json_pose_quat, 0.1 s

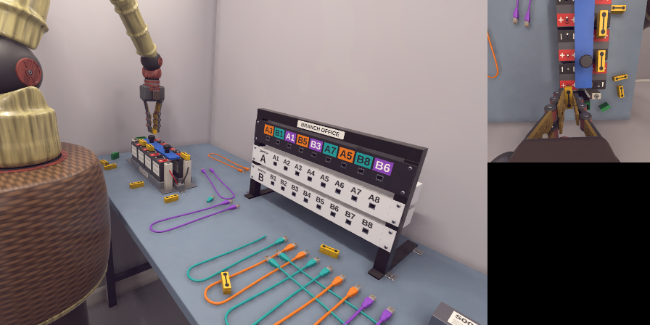R 566 321 153, 0 0 -100, -99 15 0, 15. Base. Camera -89 -748 440, 73 60 -33, 65 -75 9
{"arm": {"position": [0.566, 0.321, 0.153], "rotation": [0.002, 0.652, -0.758, 0.000], "gripper": 0.015}, "base": [0.000, 0.000, 0.000]}

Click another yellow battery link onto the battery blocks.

{"arm": {"position": [0.564, 0.319, 0.149], "rotation": [0.001, 0.652, -0.758, -0.002], "gripper": 0.000}}
